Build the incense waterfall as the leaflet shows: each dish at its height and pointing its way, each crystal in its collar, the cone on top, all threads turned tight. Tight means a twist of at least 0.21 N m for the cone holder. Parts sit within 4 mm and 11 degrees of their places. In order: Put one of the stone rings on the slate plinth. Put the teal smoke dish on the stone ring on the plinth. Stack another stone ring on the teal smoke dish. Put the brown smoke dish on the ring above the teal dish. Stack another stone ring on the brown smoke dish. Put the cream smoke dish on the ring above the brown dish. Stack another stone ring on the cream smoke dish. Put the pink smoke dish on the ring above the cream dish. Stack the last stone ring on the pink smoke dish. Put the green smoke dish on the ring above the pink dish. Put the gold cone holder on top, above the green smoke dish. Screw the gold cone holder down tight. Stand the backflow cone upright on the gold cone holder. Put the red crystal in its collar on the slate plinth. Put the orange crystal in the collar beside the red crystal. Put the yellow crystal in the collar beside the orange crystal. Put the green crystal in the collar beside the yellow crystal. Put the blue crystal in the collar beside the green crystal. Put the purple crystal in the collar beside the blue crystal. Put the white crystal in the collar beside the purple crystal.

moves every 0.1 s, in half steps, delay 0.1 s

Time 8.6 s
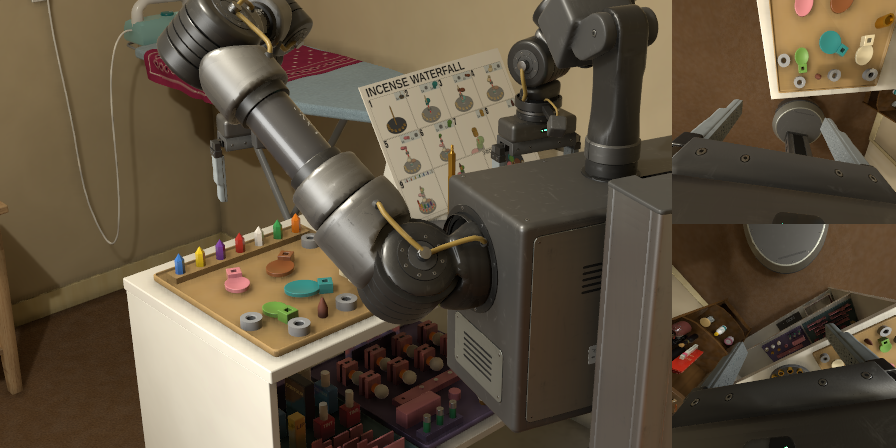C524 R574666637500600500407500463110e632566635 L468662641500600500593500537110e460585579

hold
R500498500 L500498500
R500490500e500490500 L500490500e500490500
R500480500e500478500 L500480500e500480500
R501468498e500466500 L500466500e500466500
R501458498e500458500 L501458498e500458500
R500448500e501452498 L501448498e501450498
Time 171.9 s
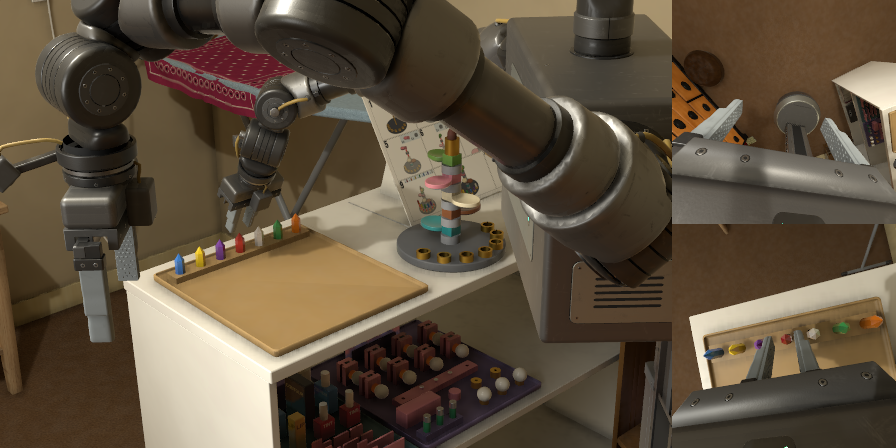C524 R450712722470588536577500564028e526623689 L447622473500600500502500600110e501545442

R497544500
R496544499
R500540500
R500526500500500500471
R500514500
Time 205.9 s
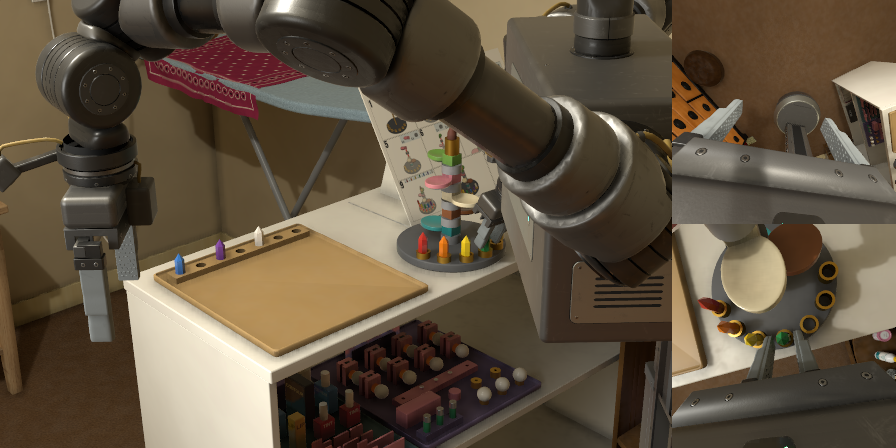C524 R566717709473588538581500558027e625605684 L447622473500600500502500600110e501545442

R468414470503498503500
R422440465505498504500e465478523
R379474463505498504500
R361496463505498504500
R362506465505498504500
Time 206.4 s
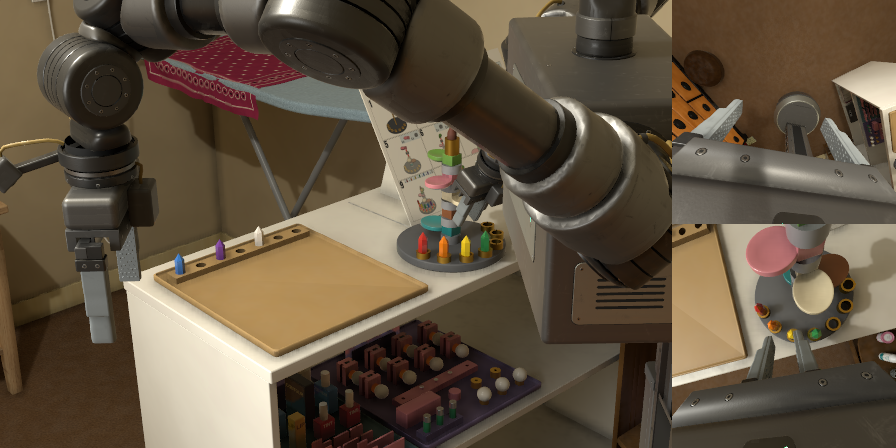C524 R548703701470586541581500559027e614598690 L447622473500600500502500600110e501545442

R363508460505498504500
R366508460505498504500
R366506460
R364508463503498503500
R363508470506498502500
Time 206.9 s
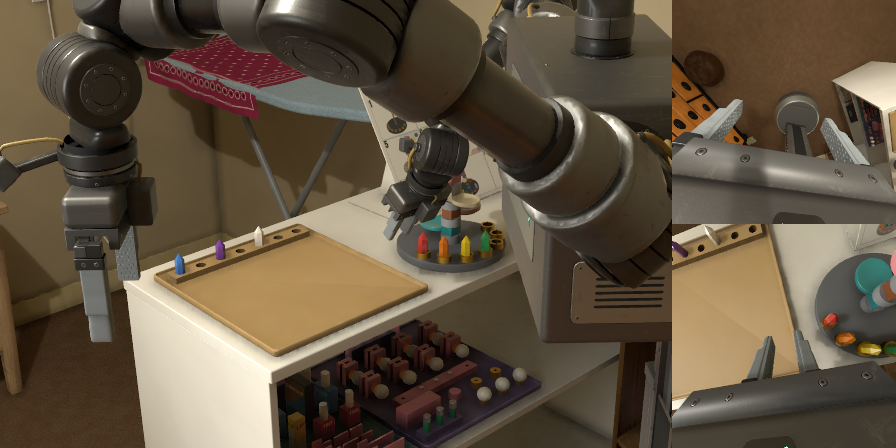C524 R520705693467584542580501560027e584604701 L447622473500600500502500600110e501545442

R363510479506498502500
R361508487505498504500e354526481
R362506496505500504500e367516474
R360504507505500504500
R362508514506500502500
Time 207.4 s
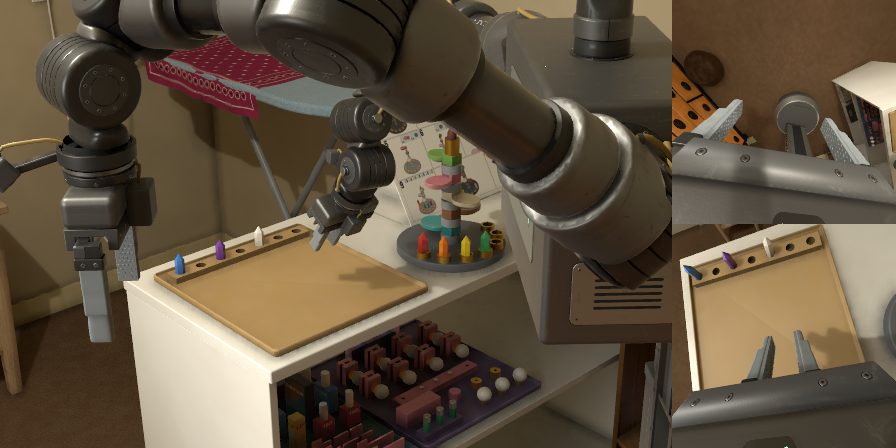C524 R487707689464582545579500561027e548612699 L447622473500600500502500600110e501545442

R364510521505498504500
R364508524505498504500
R366506528505498504500
R365506527505498504500e415512454
R363508528505496504500e412516443
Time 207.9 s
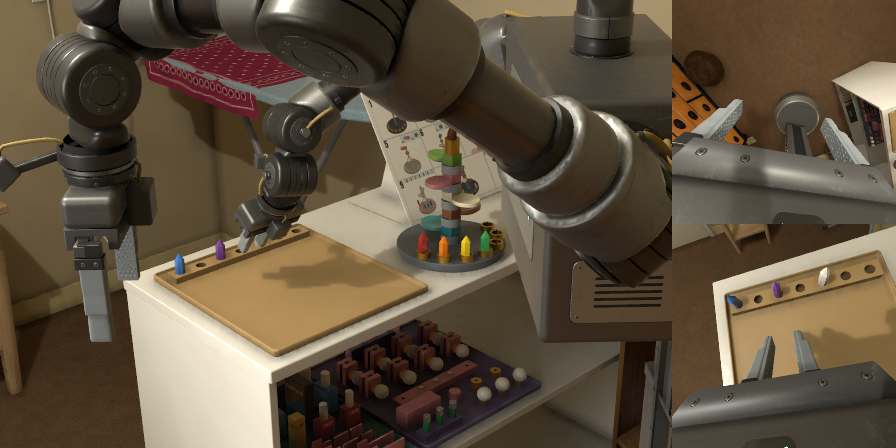C524 R455709694462579548578500562027e526616691 L447622473500600500502500600110e501545442

R367506527505496504500e414516440
R383508524
R407506520503498503500
R435504515
R463502510
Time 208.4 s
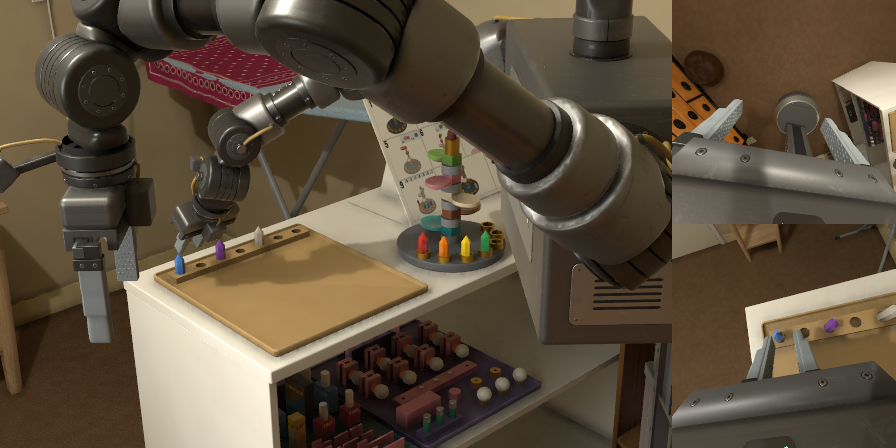C524 R427711699460577549577500563027e507620677 L447622473500600500502500600110e502545442

R484500507
R496500505502500501500
hold
hold
hold
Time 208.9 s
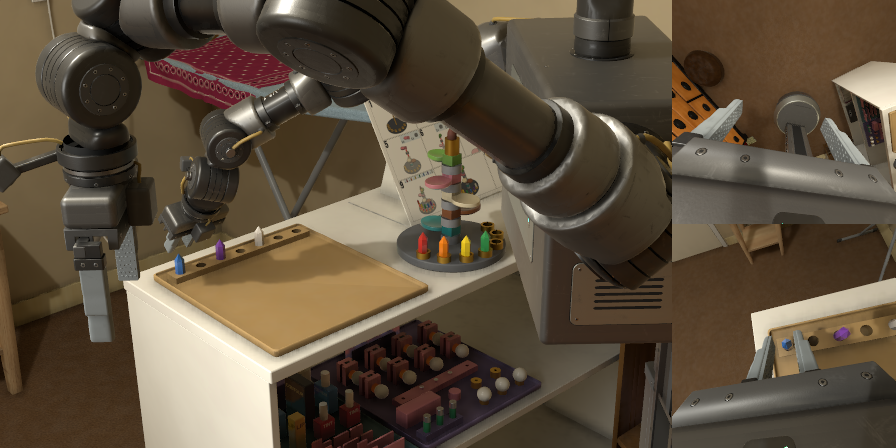C524 R424711701459577550577500564027e503622673 L447622473500600500502500600110e502545442

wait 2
R500514500
R500528500
R500544500
R498546499
R498540499
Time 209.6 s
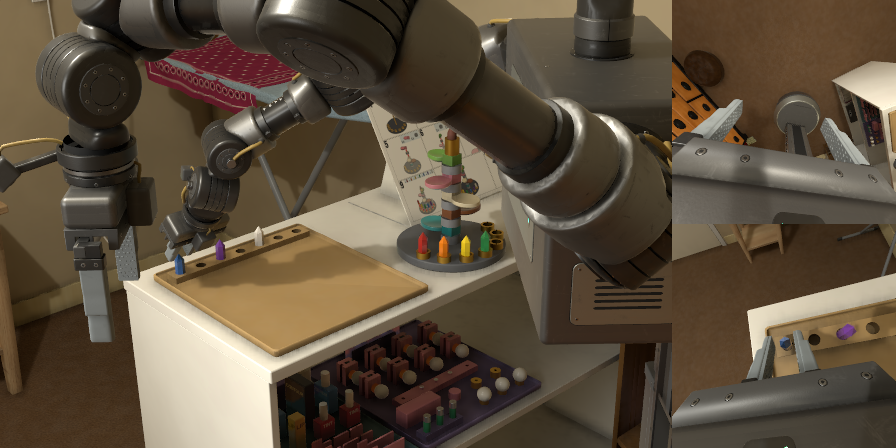C524 R424717701459577550577500564027e503625672 L447622473500600500502500600110e502545442

R500526500500500503473
R501514498
hold
R500500500500500500500
hold
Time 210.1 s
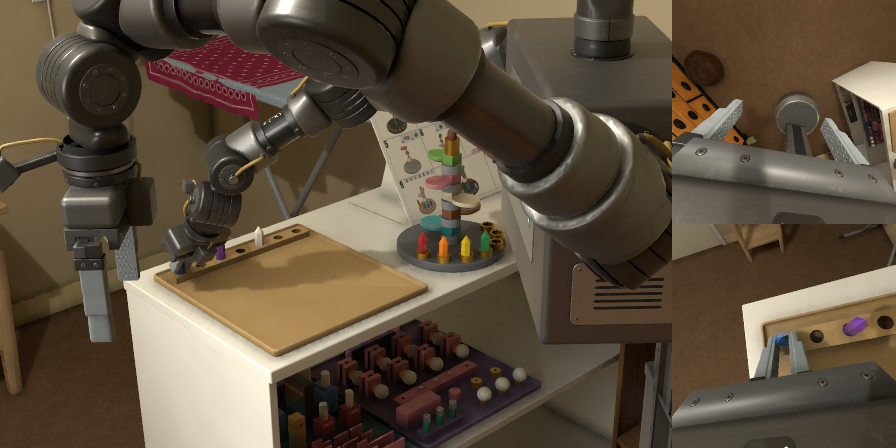C524 R424722701459576550577500564014e502629669 L447622473500600500502500600110e502545442

hold
R500496500
R500480500
R500456500
R503424500
R513406500
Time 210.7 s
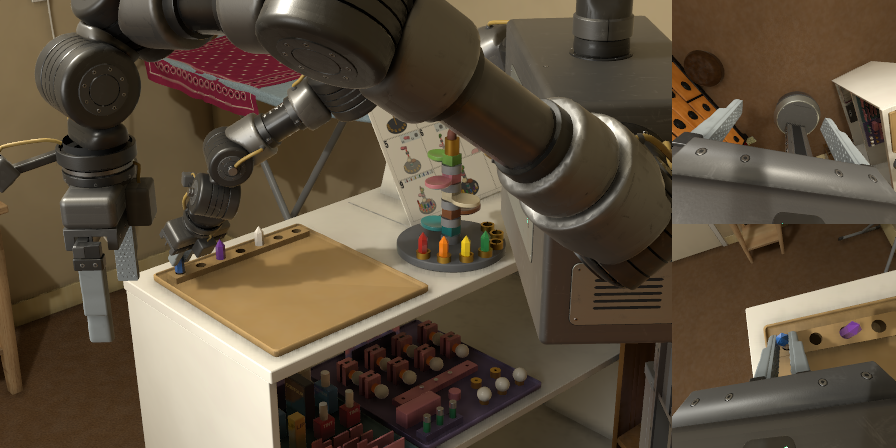C524 R423717701459576550577500564014e503627671 L447622473500600500502500600110e502545442

R551410504e552428562
R594428506500498500500e585436580
R628454509
R640470511498498499500
R644478512498498499500
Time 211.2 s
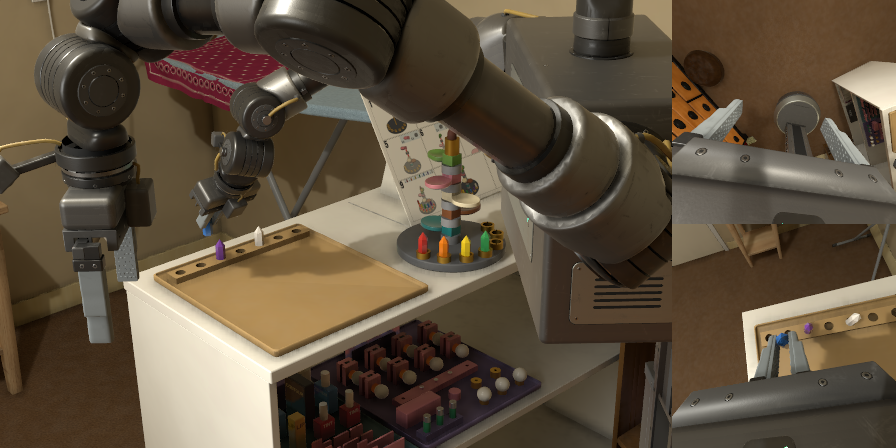C524 R441700702458576549576500564014e517613686 L447622473500600500502500600110e501545442

R643480511
R644482509501498498500
R641482510
R643482511500498500500
R643482511498498499500
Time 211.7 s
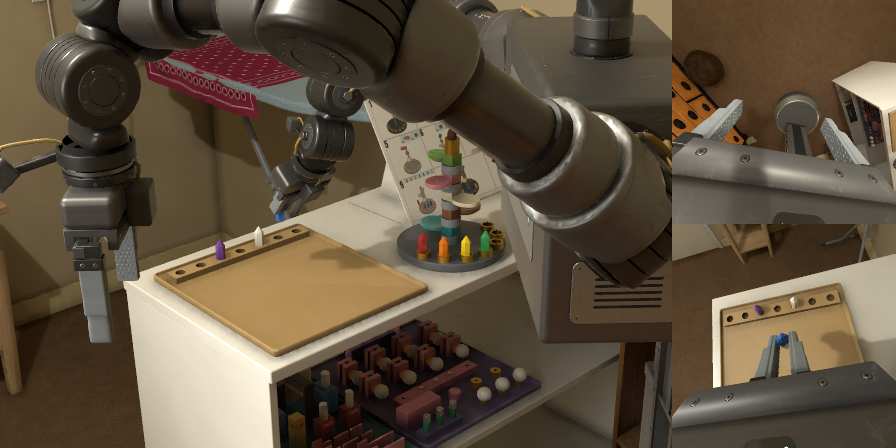C524 R474695704458576549576500566014e548609699 L447622473500600500502500600110e501545442

R644482509498496499500
R644482509e670490495
R641482510500498500500
R640482508
R644480509500498500500
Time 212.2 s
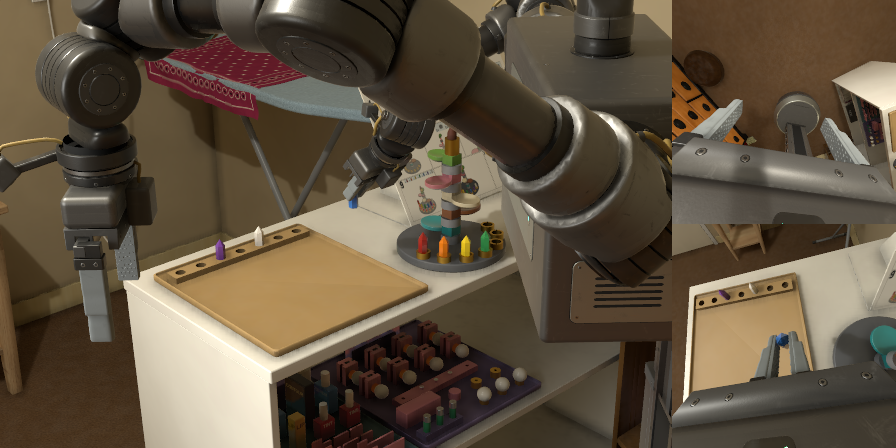C524 R507690706457577548574500567014e585607700 L447622473500600500502500600110e501545442

R641480510e680492427
R641480510500496500500
R640480508
R641482510
R640486508500498500500e609446396
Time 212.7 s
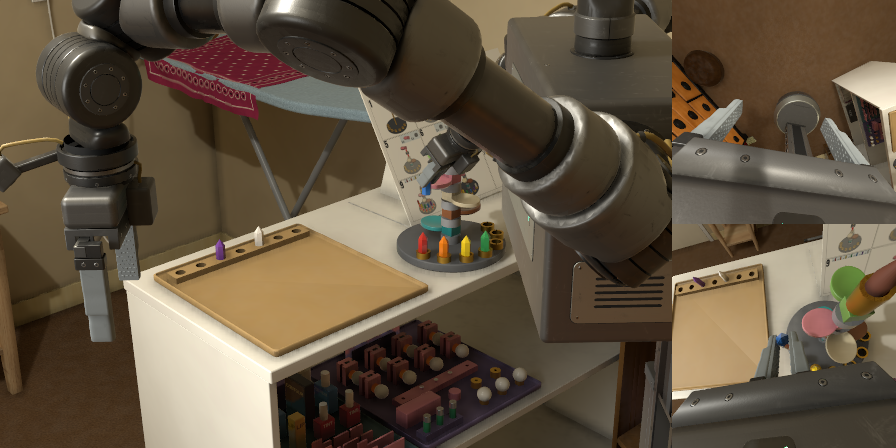C524 R541686709456577547573500568014e626603683 L447622473500600500502500600110e501545442

R637504509e574426416
R631526509500496500500e539422444
R607566510e507468485
R577600508502498501500e495522512
R541618504502498501500e493572520
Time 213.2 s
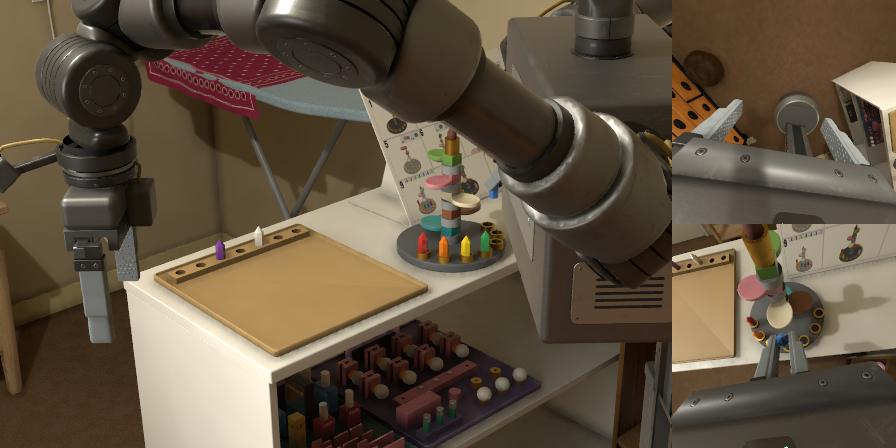C524 R570692710455577545571500570014e642590666 L447622472500600500502500600110e501545442

R519612503e501596508 Le501500498
R503586500e509590492
R500556497e515574479
R500526497e515542479
Re508520488
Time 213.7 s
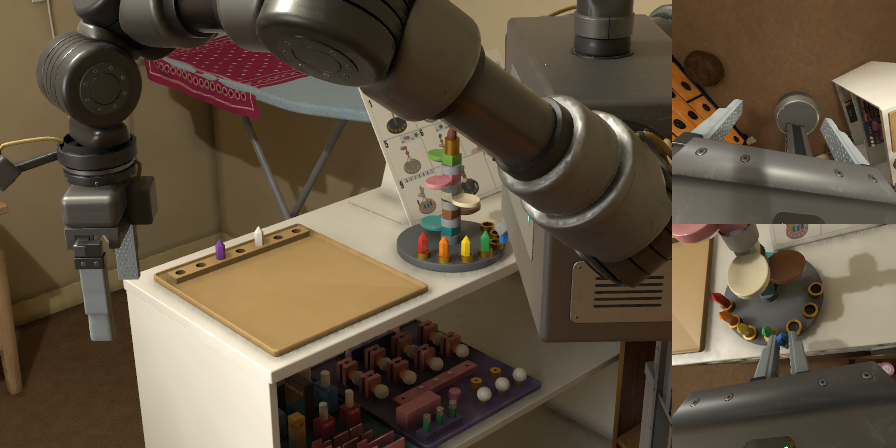C524 R574713711454576546571500571014e643609667 L447622473500600500502500600110e501545442

R500500500
R500502500
hold
hold
hold
hold
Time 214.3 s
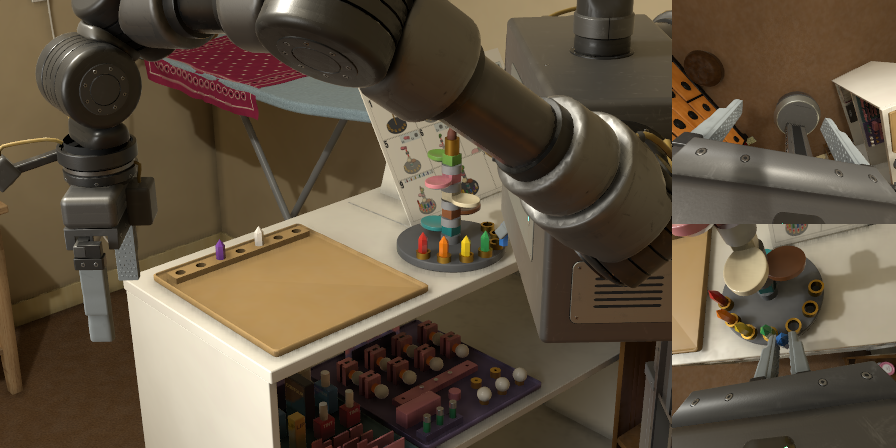C524 R574714711454576546571500570014e644612665 L447622473500600500502500600110e501545442

hold
R493502518492498491500
R489506535485498484500
R484512547481500482500
R485518545483502483500
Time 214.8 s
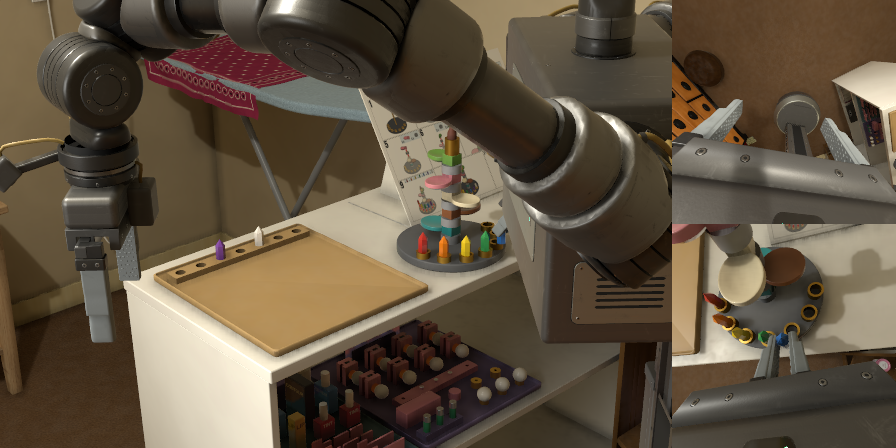C524 R573714714459581541570500571014e639609671 L447622473500600500502500600110e501545442

R490514528489500488500
R497508513
R500508503502500501500
R499506502508500506500
R501506498514500514500
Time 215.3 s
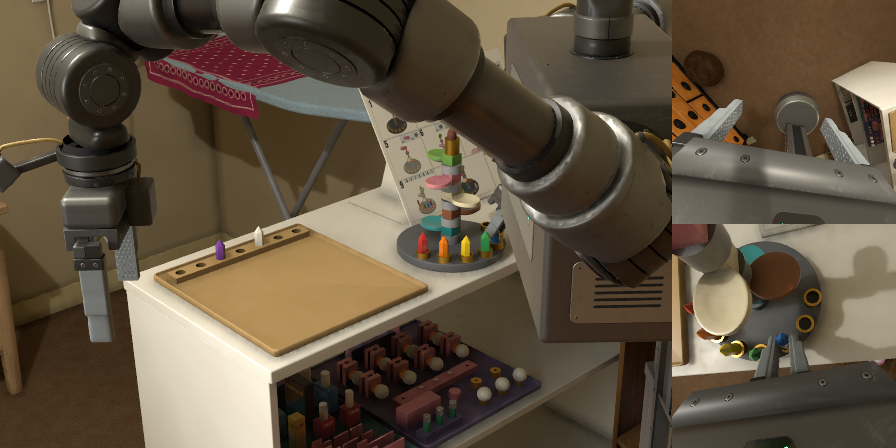C524 R571717720464586536570500571014e630606679 L447622473500600500502500600110e501545442

R503506497519500518500e550556448
R503510497517500517500e548564444
R503510497511500512500e537550453
R501508498e516532475
hold
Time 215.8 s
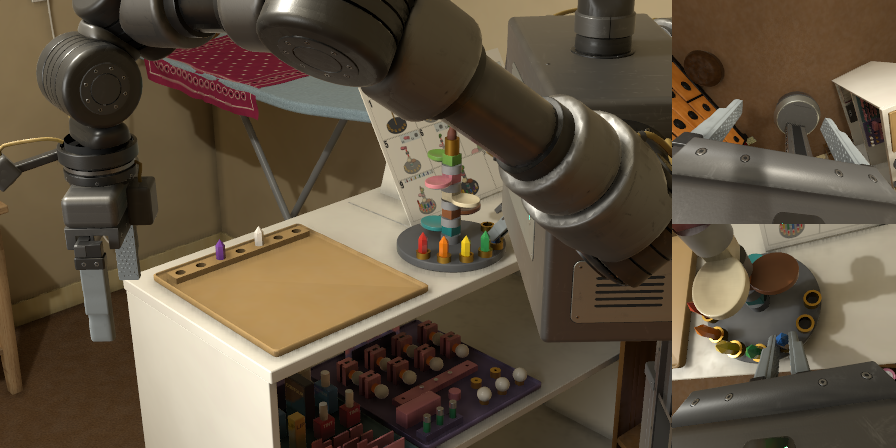C524 R571719719454576546570500571014e640618668 L447622473500600500502500600110e501545442

hold
R500506500498500499500
hold
hold
R500506500498500499513
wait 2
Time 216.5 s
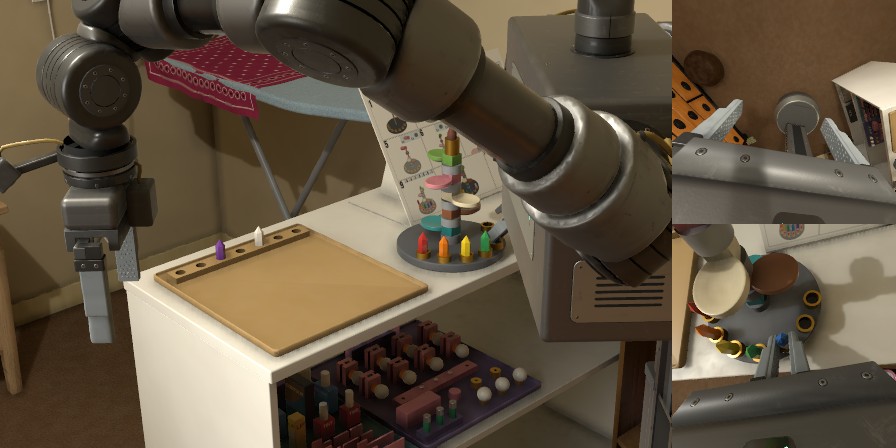C524 R571719719454576546571500571014e640618668 L447622473500600500502500600110e501545441

hold
hold
hold
R505490494
R513474485
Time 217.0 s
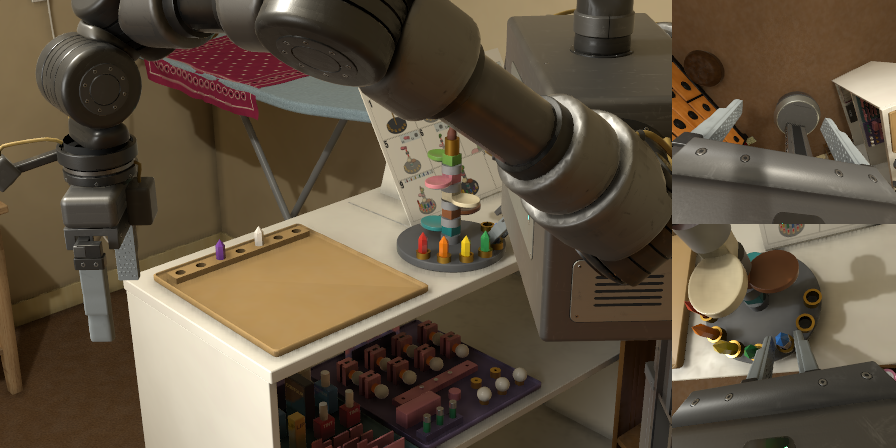C524 R571720719454577545571500571027e640619668 L447622473500600500502500600110e501545442

R515462473500498500500
R501454462498496499500
R470448451498490499500
R437442439497484497500
R405440435497478497500
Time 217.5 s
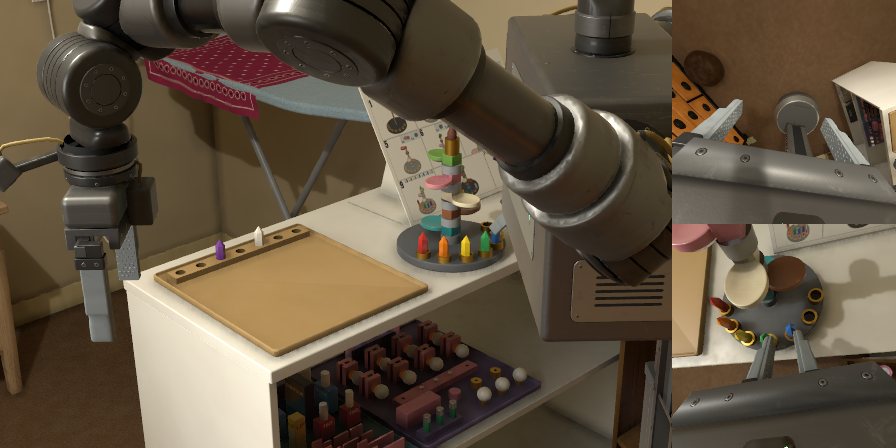C524 R571711712454577544569500573027e643610667 L447622473500600500502500600110e501545442

R384446439495474496500
R370462453497472495500e424480574 Le502500501
R358478469497470495500
R353494488497470495500
R351506502497470495500e367510589
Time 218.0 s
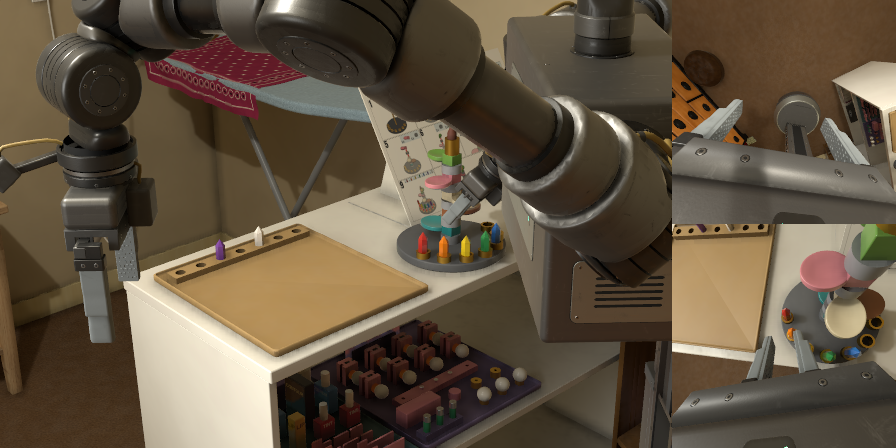C524 R545700700449580532553500585027e629603680 L447622473500600500502500600110e501545442

R355516513497470495500e366516575
R355518519497470495500e360518563
R357520520498468493500e357516552
R358522522498470493500e359518540
R359520524500470494500
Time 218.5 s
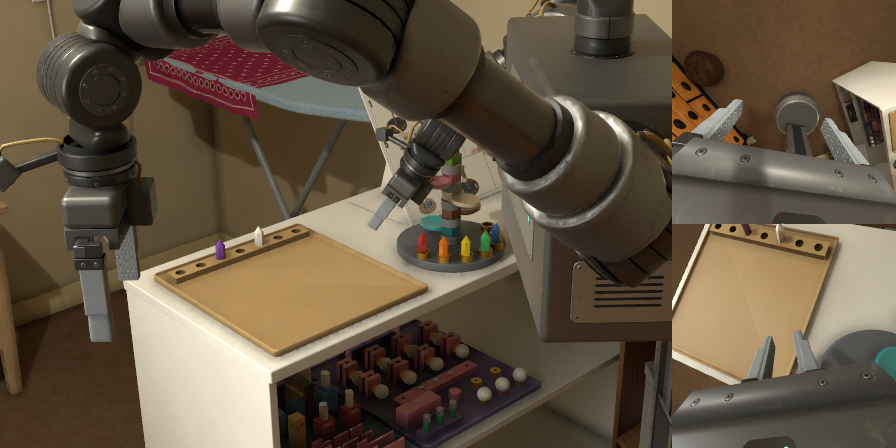C524 R511704702447583516530500595027e597606698 L447622473500600500502500600110e501545442

R359520524500470494500
R360516523500470494500
R358514522501470493500
R358512522501472493500
R357510523501474493500e340516469
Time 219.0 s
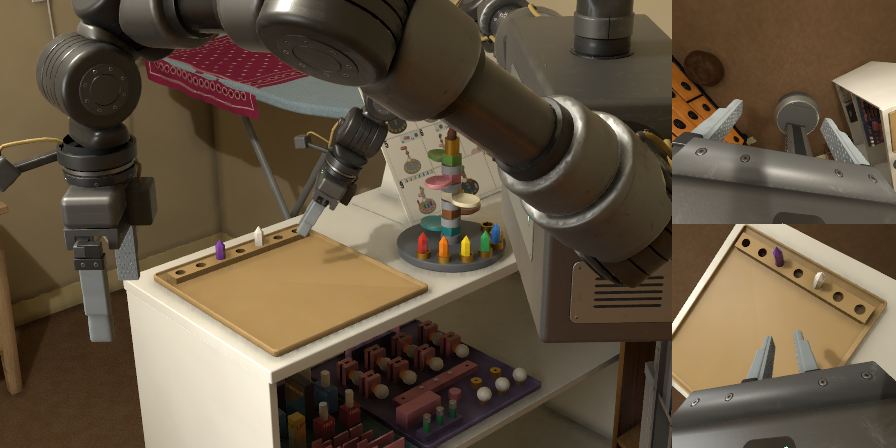C524 R477708708449586502505500600027e562609701 L447622473500600500502500600110e501545442

R366510522501476496500e345516457
R374508522503478497500e352526448
R399508520503484497500
R427506514501490498500
R460502510501494498500
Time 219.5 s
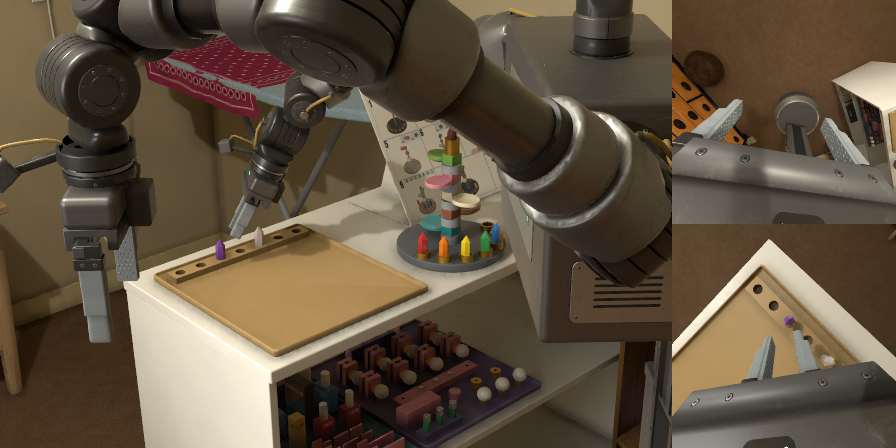C524 R447711713453588493486501599027e527615691 L447622473500600500502500600110e501545442

R484500507
R496500505
hold
R500500500
hold
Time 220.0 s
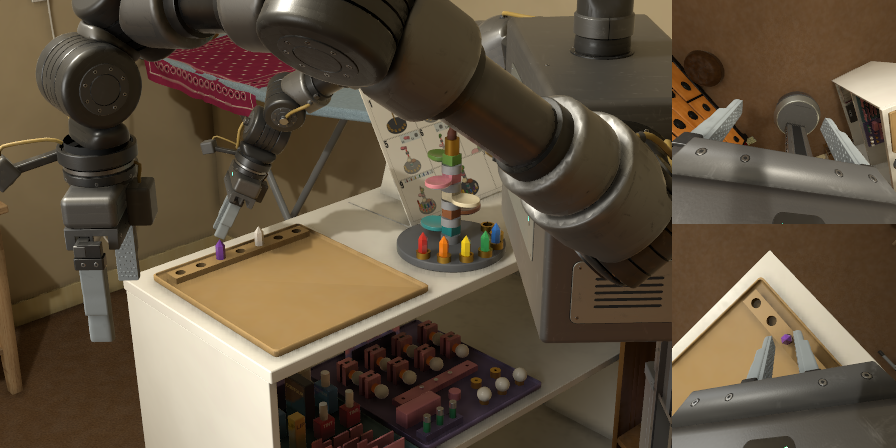C524 R441712714454588492483500599027e520618687 L447622473500600500502500600110e501545442

hold
hold
R500514500
R500530500
R498544499
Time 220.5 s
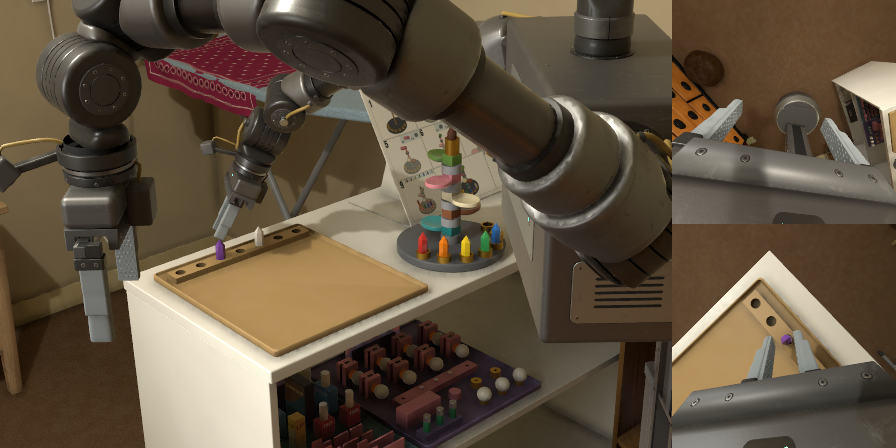C524 R441713714454588492483500599027e520618687 L447622473500600500502500600110e501545442

R498546499
R498540499
R500528500502500501473
R500514500
hold
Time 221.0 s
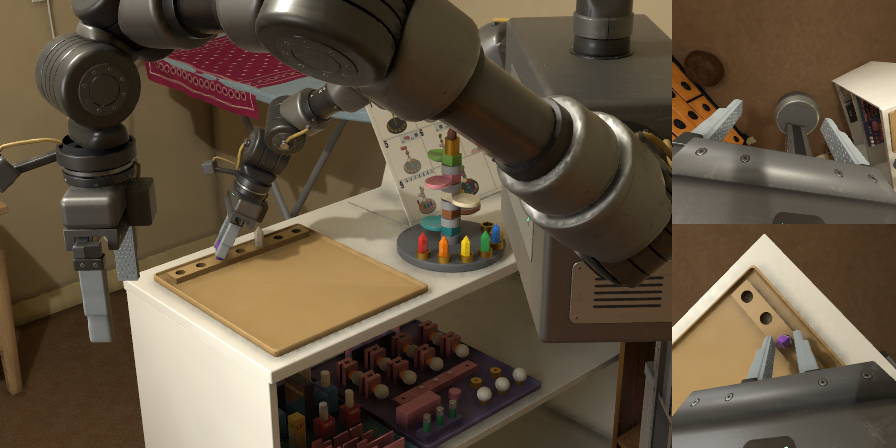C524 R441722714454588492483500599027e517626683 L447622473500600500502500600110e501545442

hold
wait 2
R500496500
R500480500
R503462500
R520454498
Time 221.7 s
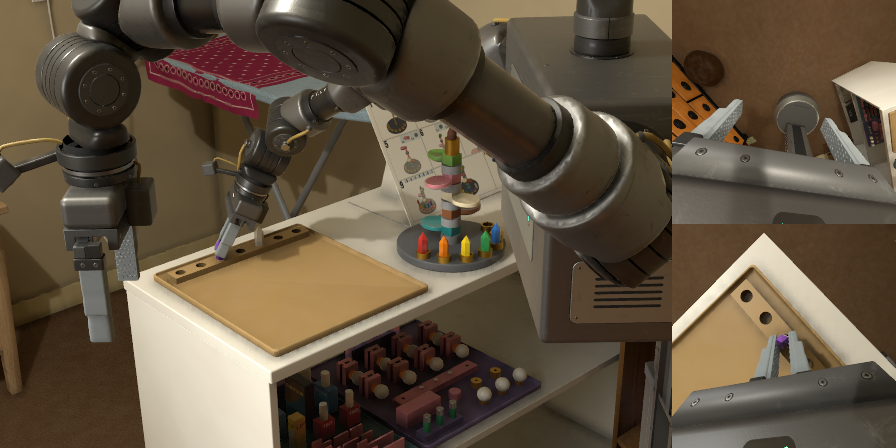C524 R441721714454588492483500599014e517626683 L447622473500600500502500600110e501545442

R541458495498502499500
R575464492
R600470488
R622472486
R632472481
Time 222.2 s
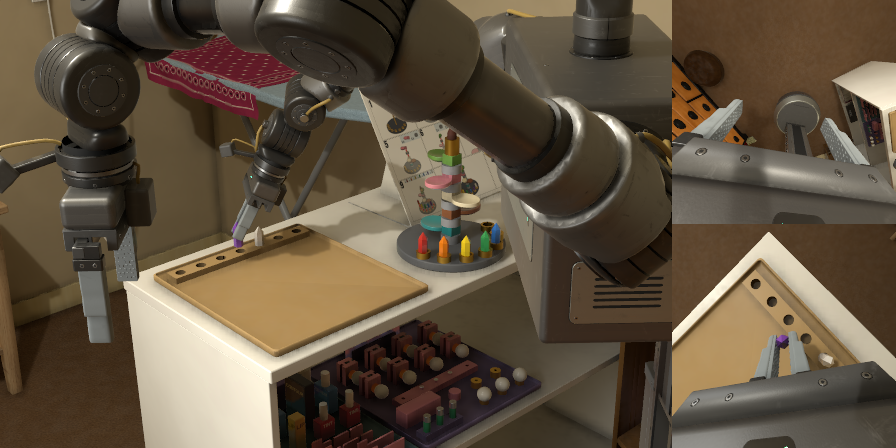C524 R452712713454588493484500599014e532614694 L447622473500600500502500600110e501545442

R635470480500502500500
R636472479
R637474477
R636474476497502500500
R636474476
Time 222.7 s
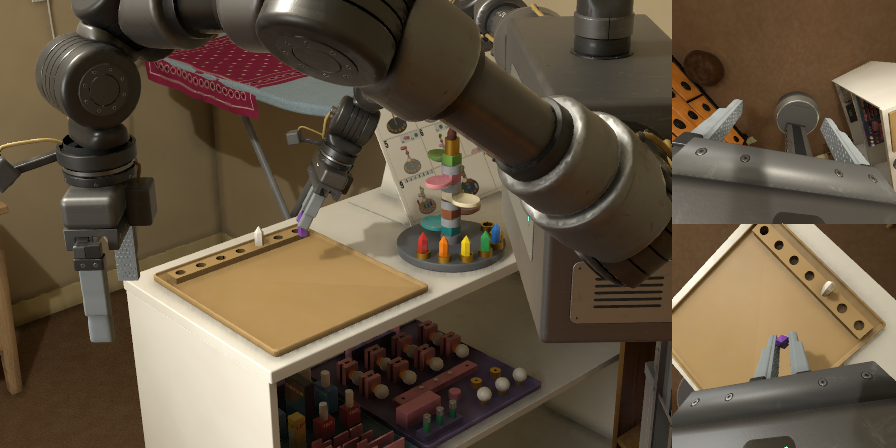C524 R484706708453588494486499599014e567608702 L447622473500600500502500600110e501545442

R634474478
R634474478500502500500
R635476480e633480461
R638478486498502499500e629480452
R638480491498502499500e622474446
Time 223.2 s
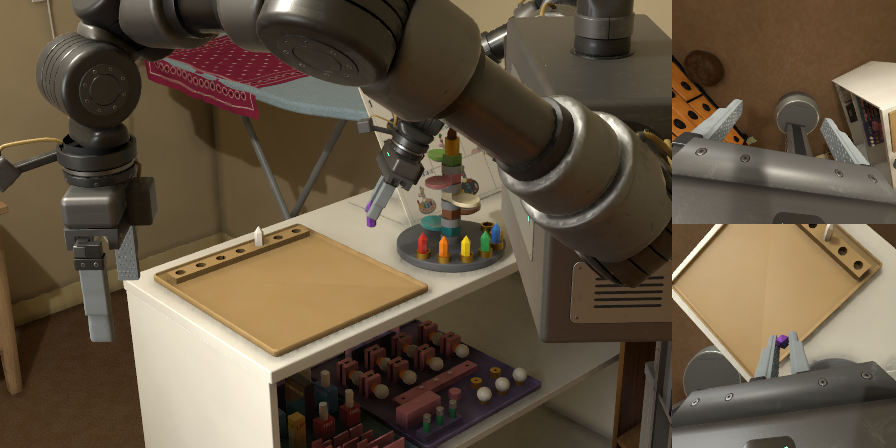C524 R515699703453588495488499599014e600605697 L447622473500600500502500600110e501545442

R638482501e613468441
R637484509500502500500e601470436
R636490519e587472437
R633498526500502500500e573478441
R631512540
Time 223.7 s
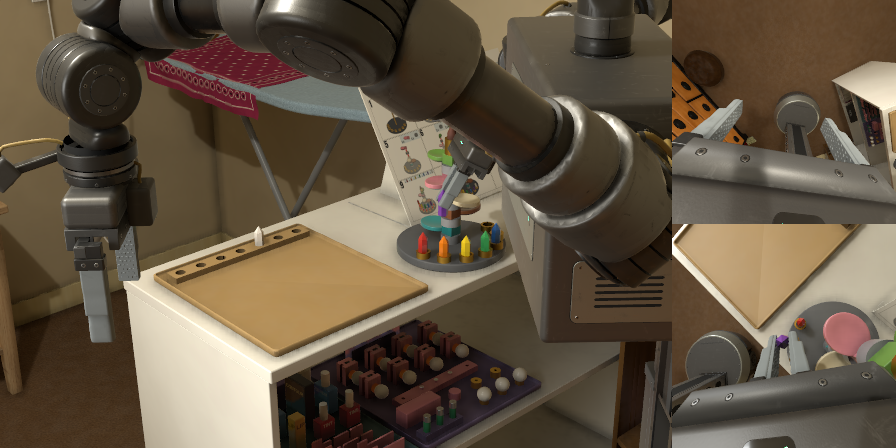C524 R547695703453588495489500599014e626599683 L447622473500600500502500600110e501545442

R619526554500502500500
R601544570
R582560580498502499500
R552570581e470562529
R532570574e463570531
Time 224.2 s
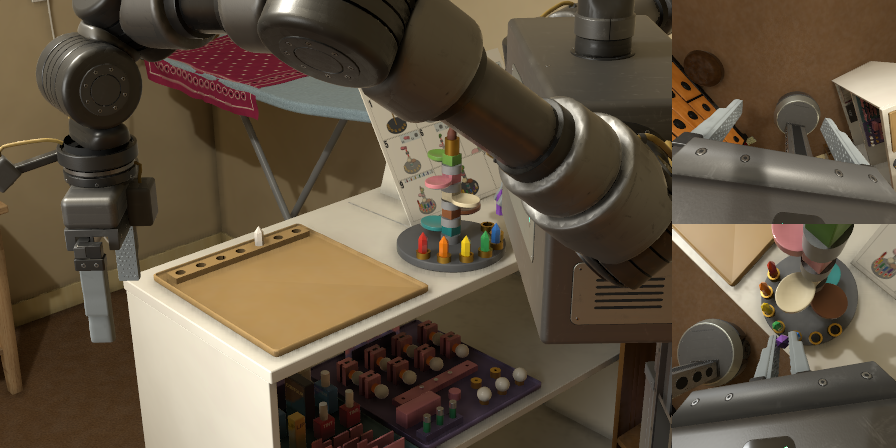C524 R574702716453588495490500600014e632599678 L447622473500600500502500600110e502545442

R515556557e464558527
R507538538e470534519
R502516520
R501506508
hold
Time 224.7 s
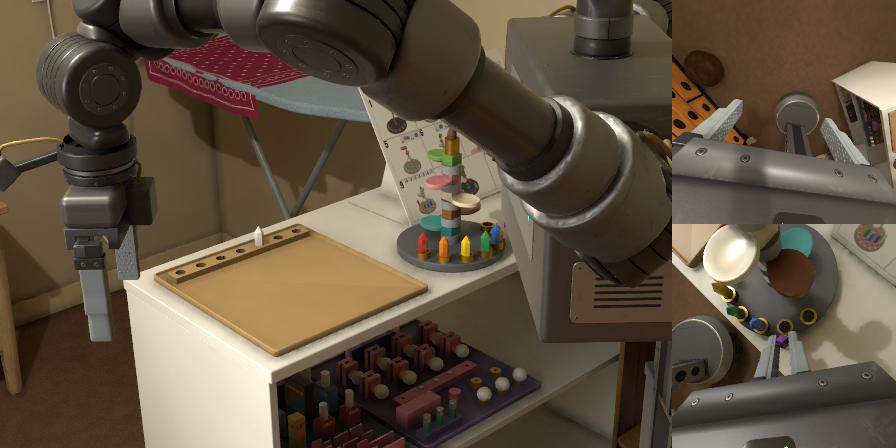C524 R579714729453588495491501600014e625611684 L447622473500600500502500600110e502545442

R500500500
hold
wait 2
R487502497502500488500
R474506496504500480500
R464512496504500474500
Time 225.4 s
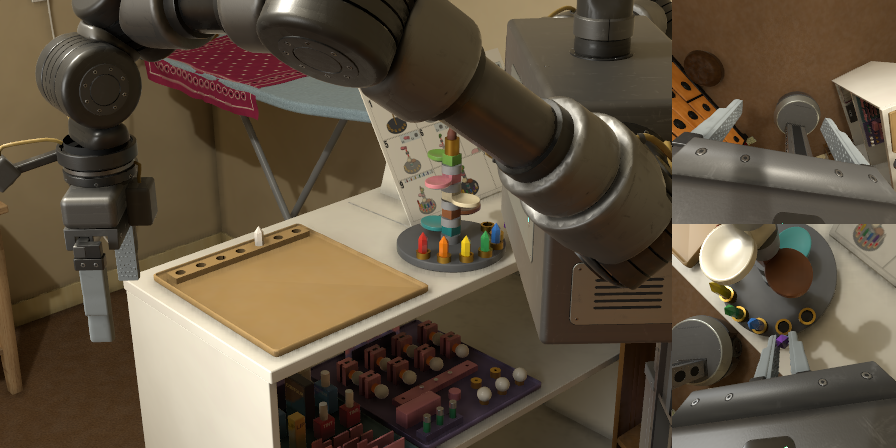C524 R578714729455589495491500600014e624610684 L447622473500600500502500600110e502545442

R471516497502500476500
R480514499501500483500
R491510498
R498506499500500503500
R498504499499500510500
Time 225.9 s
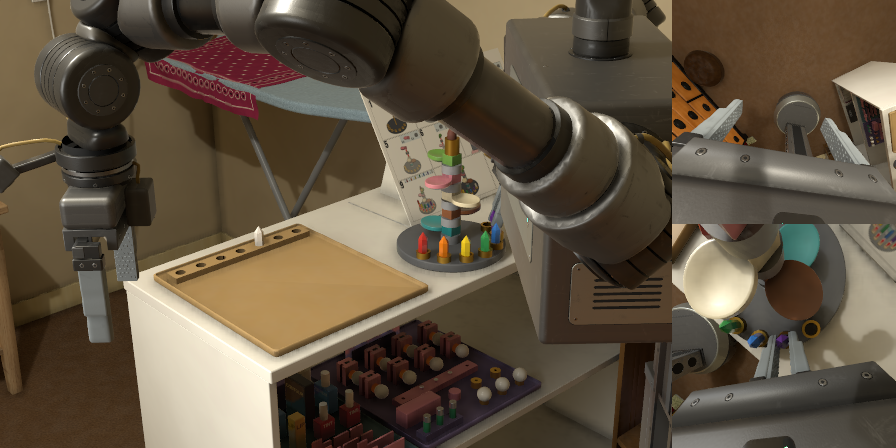C524 R572717728469595497491500600014e617608689 L447622473500600500502500600110e502545442

R501506498499500520500
R503510500496500526500
R503512500498500524500
R503510500499500517500
R503506500
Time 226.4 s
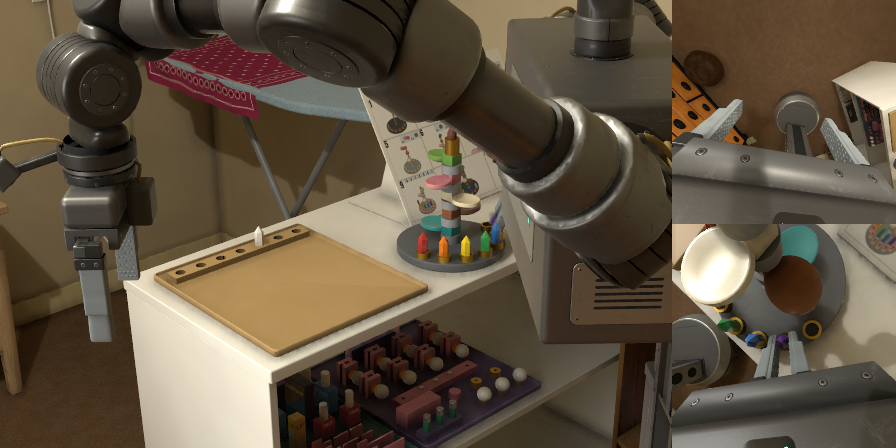C524 R573719729456590496491500600014e621613686 L447622473500600500502500600110e502545442

hold
hold
hold
hold
R500504500498500499513
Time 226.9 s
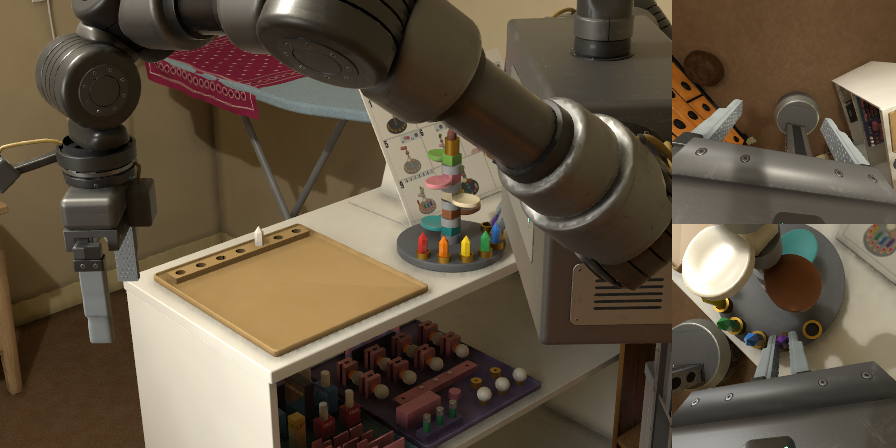C524 R573719728452588496491500600014e622615685 L447622473500600500502500600110e502545442

hold
hold
hold
R506490500
R516472500
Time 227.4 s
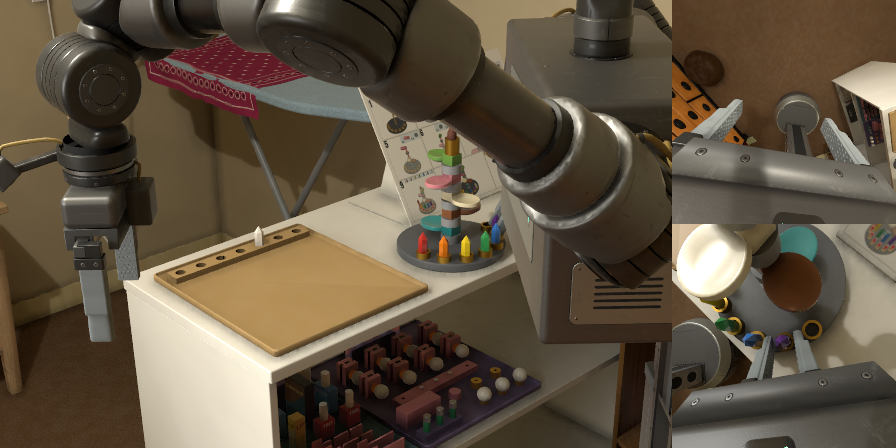C524 R573720729453588495491500600027e621615686 L447622473500600500502500600110e502545442

R516456506501500498500
R508448515
R487444531501500498500
R461440549500500497500
R434438565500498494500e438474539
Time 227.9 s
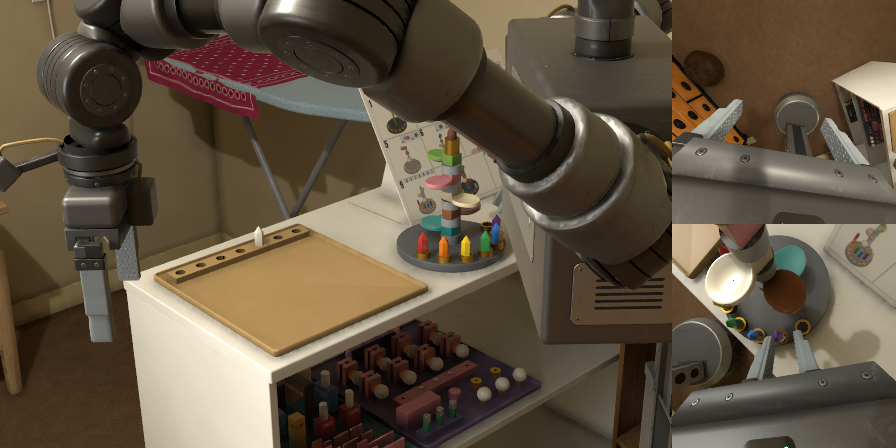C524 R574709732454589496491500600027e622608685 L447622473500600500502500600110e502545442

R412438572500498494500
R395442571501498493500
R384450562501498493500
R375464546501496493500
R366478531501498493500
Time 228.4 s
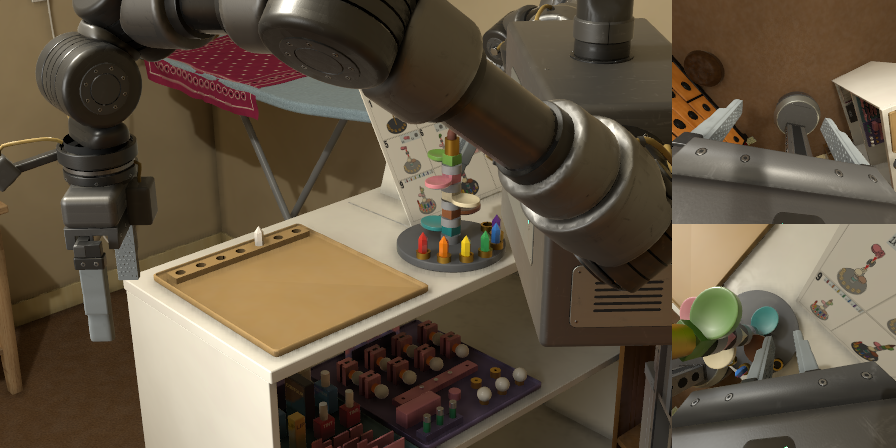C524 R551696748459591495489500599027e603602695 L447622473500600500502500600110e502545442

R361492513501498493500
R361506497502498494500
R361516484502498494500
R364524474504498493500
R365530467502498491500e391528502
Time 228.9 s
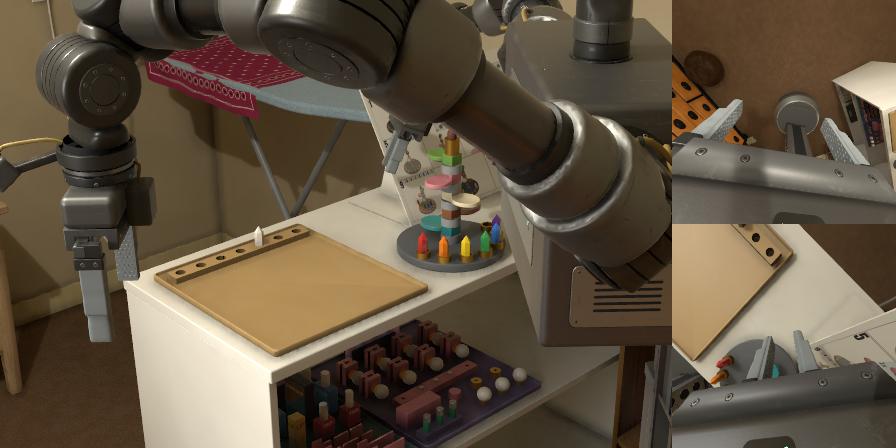C524 R519696749464593495487500599027e578604701 L447622473500600500502500600110e502545442

R368534461502496491500e386528495
R369534460501498493500e383528487
R367536458501498493500e373532476
R370534458502498494500
R372534457502498494500
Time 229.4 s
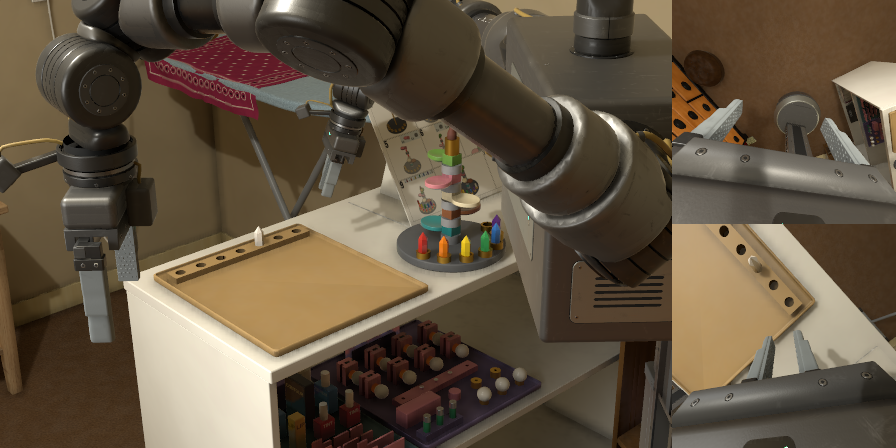C524 R488704740470595495485501599027e550612700 L447622473500600500502500600110e501545442

R377534453502498494500
R388530455502498494500
R409524462501498496500
R437516473
R463510485
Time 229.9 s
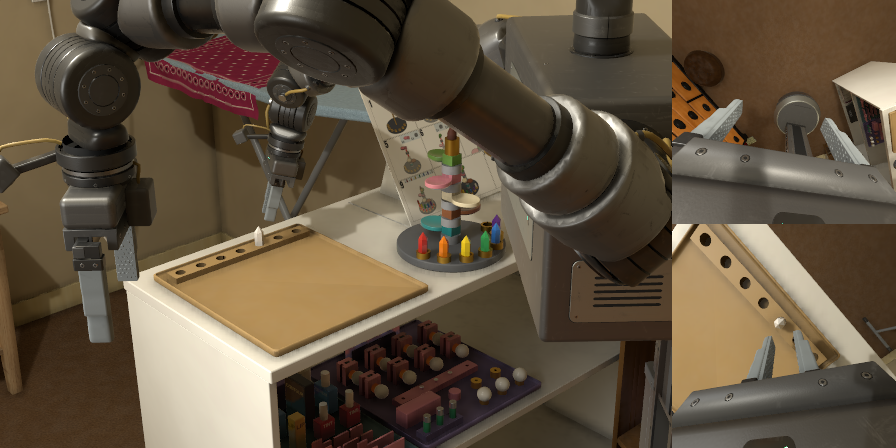C524 R462711730474596495484500599027e519621686 L447622473500600500502500600110e501544442

R484504494
hold
hold
hold
R498500499
